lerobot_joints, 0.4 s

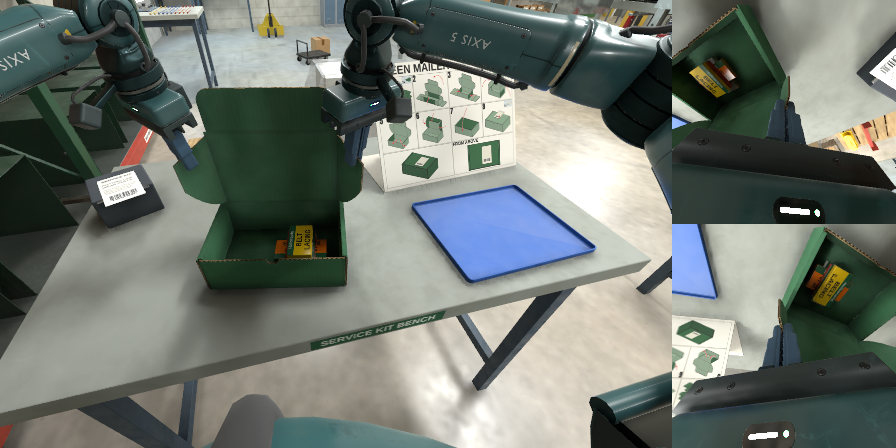R joints 105 35 -90 87 -85 91 29, 538 -156 1003, 19 4 -98, -41 91 -4, 2. L joints 99 22 -84 65 -87 91 -9, 599 115 999, 15 -12 -98, 79 62 4, 2. Torso joints 314. Base. Camera 111 -20 1250, 73 -18 -66, -24 -97 0
{"right_j1.pos": 105.1, "right_j2.pos": 34.8, "right_j3.pos": -90.4, "right_j4.pos": 87.4, "right_j5.pos": -85.4, "right_j6.pos": 90.5, "right_j7.pos": 28.7, "right_grip.pos": 2, "left_j1.pos": 99.3, "left_j2.pos": 22.2, "left_j3.pos": -84.2, "left_j4.pos": 64.7, "left_j5.pos": -86.9, "left_j6.pos": 90.8, "left_j7.pos": -8.8, "left_grip.pos": 2, "t1.pos": 314.4, "forward.pos": 0.0, "left.pos": 0.0, "turn_left.pos": 0.0}

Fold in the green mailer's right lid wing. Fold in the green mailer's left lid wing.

{"right_j1.pos": 106.6, "right_j2.pos": 30.9, "right_j3.pos": -92.4, "right_j4.pos": 91.5, "right_j5.pos": -89.6, "right_j6.pos": 91.1, "right_j7.pos": 65.6, "right_grip.pos": 0, "left_j1.pos": 99.8, "left_j2.pos": 24.6, "left_j3.pos": -85.6, "left_j4.pos": 76.5, "left_j5.pos": -91.1, "left_j6.pos": 87.9, "left_j7.pos": 29.3, "left_grip.pos": 0, "t1.pos": 314.4, "forward.pos": 0.0, "left.pos": 0.0, "turn_left.pos": 0.0}
